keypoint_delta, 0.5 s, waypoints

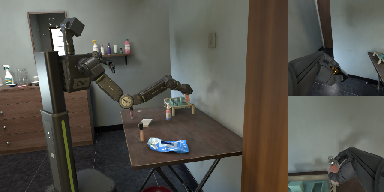R 279 331 1489, 26 71 65, 96 -15 -22, 23, tips 13 20 104, 20 55 105, 6 56 105, -8 35 47, -18 35 43. L -303 179 2031, 42 79 -45, -74 0 -68, 14, tips 13 -24 105, 19 -50 106, 5 -50 106, -9 -36 47, -18 -35 43. Base. Camera 1252, -1 22 98, 100 6 0

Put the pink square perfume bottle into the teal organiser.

R517500560456506490429510516t501514496i499492498m500493497r500500500l500500500 L500500500510499509490499490t502480493i498512496m500508497r500501500l501501501 B500500500
